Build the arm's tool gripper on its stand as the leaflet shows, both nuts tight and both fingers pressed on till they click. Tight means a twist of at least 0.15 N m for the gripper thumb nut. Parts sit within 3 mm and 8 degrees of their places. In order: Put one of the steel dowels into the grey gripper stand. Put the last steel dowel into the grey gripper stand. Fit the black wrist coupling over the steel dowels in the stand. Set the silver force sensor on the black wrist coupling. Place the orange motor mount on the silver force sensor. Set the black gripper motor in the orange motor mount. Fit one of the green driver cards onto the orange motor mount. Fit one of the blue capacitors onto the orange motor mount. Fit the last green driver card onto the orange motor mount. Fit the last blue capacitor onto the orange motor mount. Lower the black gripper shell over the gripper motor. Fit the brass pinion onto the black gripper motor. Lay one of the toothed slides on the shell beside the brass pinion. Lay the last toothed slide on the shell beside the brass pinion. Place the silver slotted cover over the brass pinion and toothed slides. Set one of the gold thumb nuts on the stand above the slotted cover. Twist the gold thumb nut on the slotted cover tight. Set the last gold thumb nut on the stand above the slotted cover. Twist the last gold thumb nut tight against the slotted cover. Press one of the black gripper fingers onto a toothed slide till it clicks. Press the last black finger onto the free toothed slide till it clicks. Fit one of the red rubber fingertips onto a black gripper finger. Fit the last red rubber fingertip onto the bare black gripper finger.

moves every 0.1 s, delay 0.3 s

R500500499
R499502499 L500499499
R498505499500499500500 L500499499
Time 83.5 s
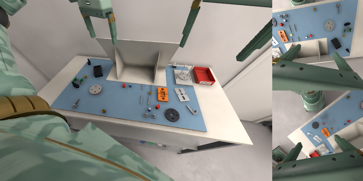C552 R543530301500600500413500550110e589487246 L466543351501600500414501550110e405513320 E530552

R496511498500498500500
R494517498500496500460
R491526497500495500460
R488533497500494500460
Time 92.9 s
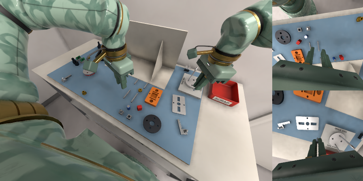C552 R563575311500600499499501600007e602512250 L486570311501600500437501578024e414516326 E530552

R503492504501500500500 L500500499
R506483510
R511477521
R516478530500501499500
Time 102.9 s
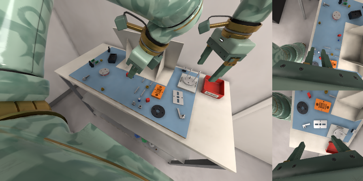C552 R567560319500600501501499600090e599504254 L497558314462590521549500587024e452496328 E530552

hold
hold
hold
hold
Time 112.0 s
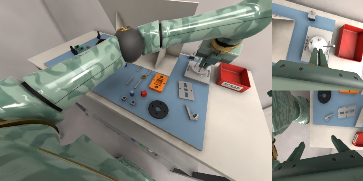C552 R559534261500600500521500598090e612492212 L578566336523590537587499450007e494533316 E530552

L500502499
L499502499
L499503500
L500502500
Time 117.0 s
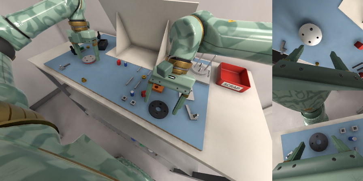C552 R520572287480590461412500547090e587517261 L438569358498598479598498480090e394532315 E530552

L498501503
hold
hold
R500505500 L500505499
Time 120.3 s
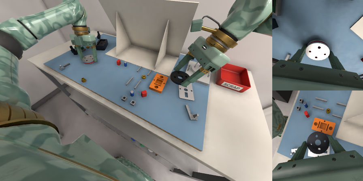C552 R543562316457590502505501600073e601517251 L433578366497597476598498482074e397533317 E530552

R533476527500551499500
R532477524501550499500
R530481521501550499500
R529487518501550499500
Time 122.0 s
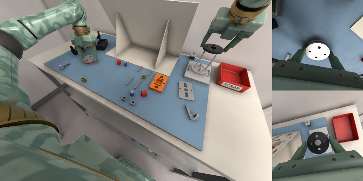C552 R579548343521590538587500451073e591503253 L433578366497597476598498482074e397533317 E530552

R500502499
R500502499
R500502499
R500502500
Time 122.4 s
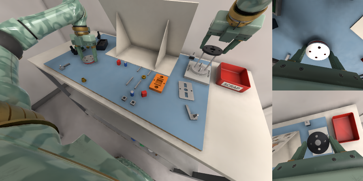C552 R579550343522590538587500451073e592504252 L433578366497597476598498482074e397533317 E530552

R500502500
R500502500
R500502499500500500500
hold
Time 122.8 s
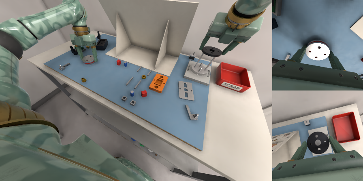C552 R579551343522590538587500451073e592504253 L433578366497597476598498482074e397533317 E530552

hold
hold
hold
hold
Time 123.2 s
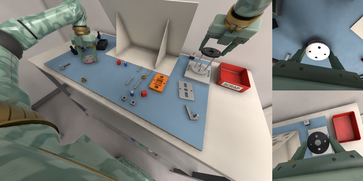C552 R579552342522590538587500451073e592505253 L433578366497597476598498482074e397533317 E530552

hold
R499498499
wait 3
R500505499
R500511499
R500521500
R500529500
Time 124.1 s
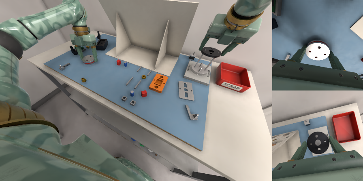C552 R579552342522590538587500451073e592505253 L433578366497597476598498482074e397533317 E530552

R500529499
R500524499
R500518499
R500513499
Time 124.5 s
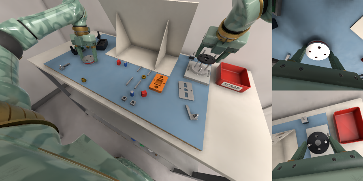C552 R579561342522590538587500451073e594508253 L433578366497597476598498482074e397533317 E530552

R499509499
R499508499
R499507500
R500506500
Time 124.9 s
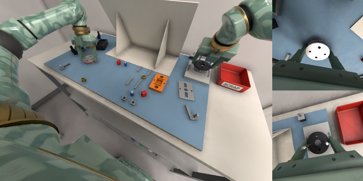C552 R579569342522590538587500451073e596513254 L433578366497597476598498482074e397533317 E530552

R500504499
R500502499
hold
hold
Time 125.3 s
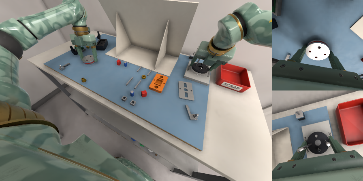C552 R579572342522590538587500451073e596514254 L433578366497597476598498482074e397533317 E530552

R499500500500500500514
R499500500500500500508
hold
R500499499
hold
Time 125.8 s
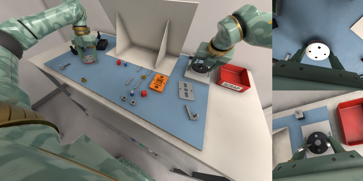C552 R579573342522590538587499451078e596515254 L433578366497597476598498482074e397533317 E530552

hold
R500492499 L505491496501499500500
R500482499 L513481490502497500500
R500467499 L525475481502495500500
R500455499 L535474473503494500500
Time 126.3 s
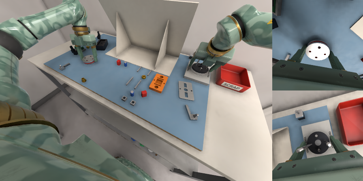C552 R579573342522590538587500451081e596515255 L433578366497597476598498482074e397533317 E530552

R499451498 L544479467504492500500
R498455496500500500493 L548484463504491499500
R494471489 L550487462503491499500
R489489480 L551488462503491499500
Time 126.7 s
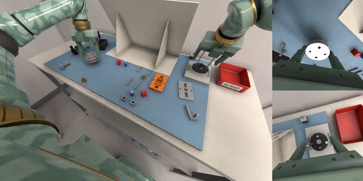C552 R579561342522590538587499451081e594509253 L442569359498598480599499488074e396530316 E530552

R483503468 L552488462504491500500
R477510459 L551487462505491500500
R474515455 L551487461505491500500
R477517459 L551488461504491500500
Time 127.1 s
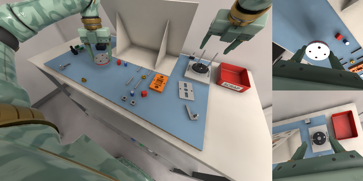C552 R577548338522590538587499451074e594502250 L462564344501599485600499501074e400527319 E530552

R483518470 L551488462504491500500
R489516481e503500496 L551488462504491500500e546470510
R494510491 L547488464504491500500
R498503496 L540490469503492500500
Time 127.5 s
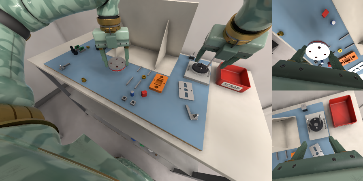C552 R567554321522589539587500451074e600500242 L483559328501600493599500514074e412520325 E530552

L529492477502494500500
L519495485
L509497493
L503498497
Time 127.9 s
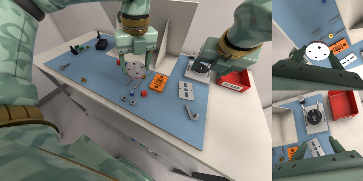C552 R564558316522590539587500451074e601499241 L502555314500600498596500527074e431508327 E530552

hold
L500499499501499500500
hold
L500499500500500500500
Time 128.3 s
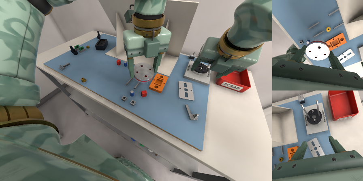C552 R564558316522590538587500451074e601499241 L507554310500600499596500529074e437505327 E530552

hold
hold
hold
B502500500
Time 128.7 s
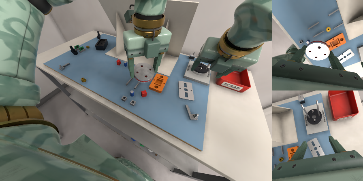C552 R564558316522590538587500451074e601499241 L507554310500600500595500530074e437505327 E530552

B505500500
R500500500 B510500500
B513500500
B516500500
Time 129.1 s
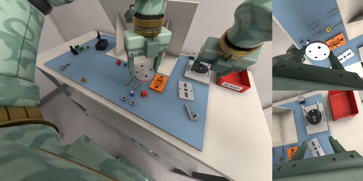C552 R564558316522590539587500451074e601499241 L507554310500600500595500530074e437505327 E530552

B518501500
B519501500
B518500500
B517500500
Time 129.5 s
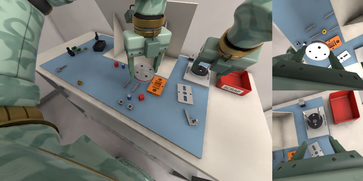C552 R564558316522590538587500451074e600499240 L507554310500600499595500530074e436505326 E530552

B515500500
B512500500
B508500500
hold
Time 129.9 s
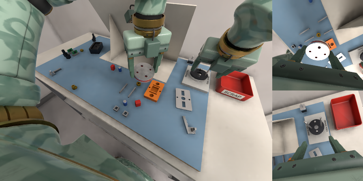C552 R564558316522590538587500451074e600499241 L507554310500600499595500530074e436505326 E530552

hold
hold
hold
hold
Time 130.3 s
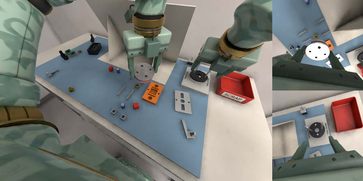C552 R564558316522590538587500451074e601499241 L507554310500600499595500530074e437505327 E530552

R504499493498500501500 L507493497499493500500
R510498485496500503500 L517488494499484499500
R521497472492500505500 L532488491498472498500
R530497460488500507500 L544491489497462497500
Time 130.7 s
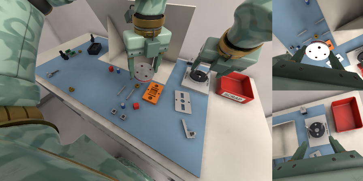C552 R564558316522590538587500451074e601499241 L507554310500600499595500531074e437505327 E530552

R537496451484500508500 L550492492496455496500
R539496446483500509500 L551493496497452496500
R537495448484500509500 L551493501498451495500
R533496453485500509500 L550493505499451494500
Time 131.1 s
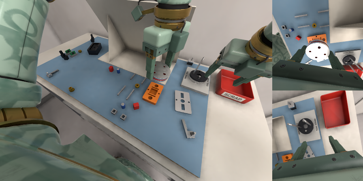C552 R574557304515595526587500451074e608500232 L522550306503600496573500569074e447498324 E530552

R524496465488500506500 L548493511500451493500e533494486
R515497478492500503500 L547492516501452493500e534499487
R507498490496500501500 L545493521501452494500e537504487
L544493524503452494500e541510487
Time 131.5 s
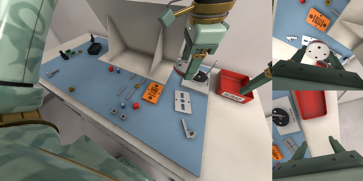C552 R589555284502600505587500451074e617502215 L543547308512599498510500599074e462491317 E530552

L541495528504453495500e541513484
L537498530504455495500e542516482
L527502525503465496500e535519487
L517506516503478497500e523517493
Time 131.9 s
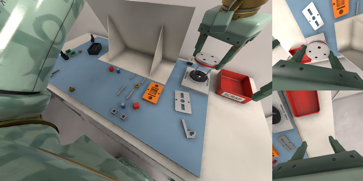C552 R592555280501600500587499451074e618502212 L562545317516598511445500583074e478493311 E530552

L507505509502489499500e512511497
L502502503
hold
hold
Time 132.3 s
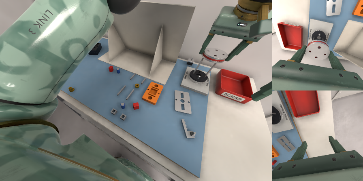C552 R592555280501600500587499451074e618502212 L572547326513597520414500552074e493500306 E530552

L499499500
L499500500
L498502500
L498503500
L499502499
L500501499
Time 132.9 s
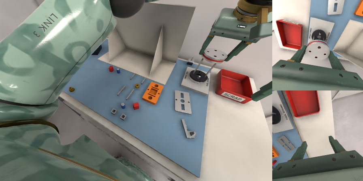C552 R592555280501600500587499451074e618502212 L572547326512597521414500550074e494502306 E530552

L500501499
L500502499
L499502499
L499502499
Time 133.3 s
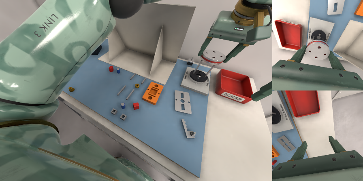C552 R592555280501600500587499451074e618502212 L572549326512597521414500550074e494502306 E530552

L499502500
hold
hold
hold
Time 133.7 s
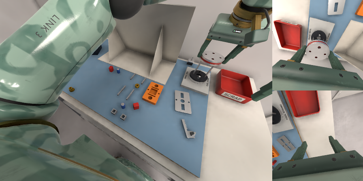C552 R592555280501600500587499451074e618502212 L572550326512597521414500550074e494502307 E530552

hold
L500504499
L500511499
L499521499
L499528500
